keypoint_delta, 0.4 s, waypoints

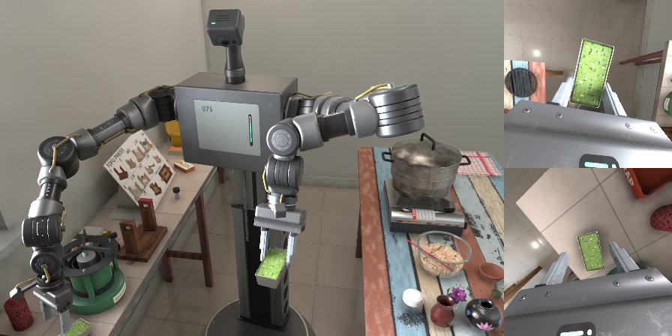R -590 888 810, -9 99 -15, -84 0 55, 76. L 29 631 743, -13 93 -35, -93 0 36, 51. Base. Camera 1794, -2 46 89, 100 4 0

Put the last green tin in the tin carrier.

R500540500500500500500500500 L500499499503499500495500503 B500500500
